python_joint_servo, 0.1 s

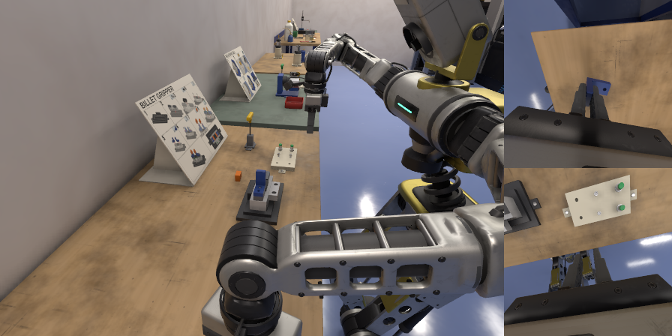R joints 128 67 -115 138 -72 87 77, 289 -230 153, 0 0 -100, -17 -98 0, 21. L joints 108 66 -119 74 -80 80 68, 471 478 74, 0 0 -100, 89 -46 0, 9. Torso joints 380. Base. Camera 466 697 507, 1 -88 -48, -100 -2 0
right.servo_j([2.240, 1.164, -2.001, 2.406, -1.263, 1.516, 1.352])
right.gripper.move(0.021)
left.servo_j([1.885, 1.143, -2.074, 1.289, -1.388, 1.399, 1.191])
left.gripper.move(0.009)
torso.move(0.380)
base.move(0.000, 0.000, 0.000)

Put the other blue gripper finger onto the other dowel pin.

left.servo_j([1.940, 1.131, -2.038, 1.428, -1.394, 1.467, 1.231])
left.gripper.move(0.000)
